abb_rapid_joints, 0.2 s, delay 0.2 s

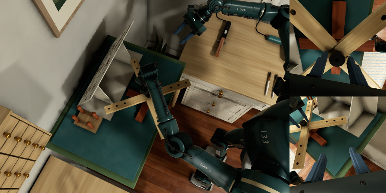R joints 84 65 -79 89 -64 55 -40, 568 -279 217, 43 61 -67, 82 -57 0, 51. L joints 72 -5 -51 49 48 -107 125, 575 13 120, -1 2 -100, -99 10 1, 43. Torso joints 468. Base. Camera 374 374 1117, 19 -32 -93, -87 -49 -2
T_ROB_R: MoveAbsJ [83.8,65.5,-79.2,88.7,-64.3,55.3,-40.0], vmax, fine, tool0;
T_ROB_R: g_MoveTo 50.5;
T_ROB_L: MoveAbsJ [72.2,-4.5,-50.8,48.7,48.1,-106.7,125.1], vmax, fine, tool0;
T_ROB_L: g_MoveTo 42.7;
Set_torso [468.0];
Set_base [0.0,0.0,0.0];

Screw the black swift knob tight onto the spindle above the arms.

T_ROB_L: MoveAbsJ [70.8,-5.7,-46.7,48.6,43.5,-107.9,150.0], vmax, fine, tool0;
T_ROB_L: g_MoveTo 0.0;
Set_base [0.1,0.0,0.0];
